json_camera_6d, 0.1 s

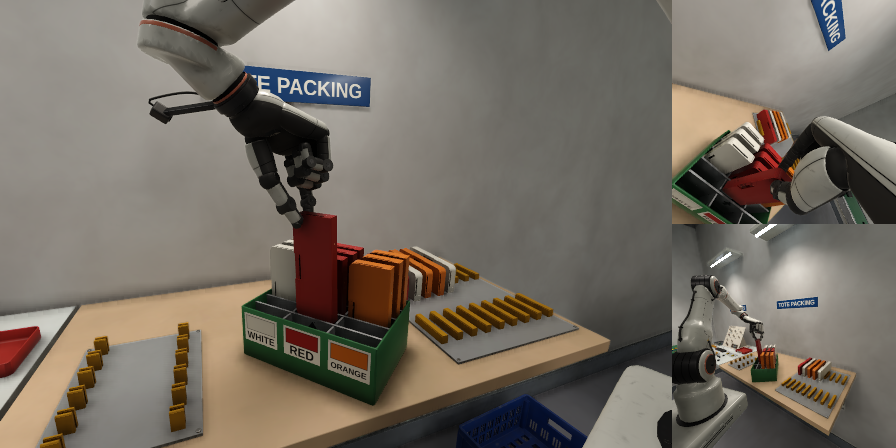R -57 -19 558, 30 94 18, 48 -31 82, 4, tips 22 48 176, 22 84 178, 9 64 89, -14 61 79, -31 59 72. Base. Camera 395, 2 -97 -24
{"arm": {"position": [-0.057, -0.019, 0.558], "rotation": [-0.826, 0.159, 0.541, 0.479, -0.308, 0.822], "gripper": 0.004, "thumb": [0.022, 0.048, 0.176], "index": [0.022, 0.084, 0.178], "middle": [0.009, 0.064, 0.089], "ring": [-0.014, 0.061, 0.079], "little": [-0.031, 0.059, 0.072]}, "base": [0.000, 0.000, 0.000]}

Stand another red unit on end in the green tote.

{"arm": {"position": [-0.058, 0.004, 0.563], "rotation": [-0.826, 0.162, 0.541, 0.478, -0.308, 0.822], "gripper": 0.000, "thumb": [0.025, 0.075, 0.167], "index": [0.027, 0.059, 0.168], "middle": [0.009, 0.064, 0.089], "ring": [-0.015, 0.061, 0.079], "little": [-0.031, 0.059, 0.072]}, "base": [0.000, 0.000, 0.000]}
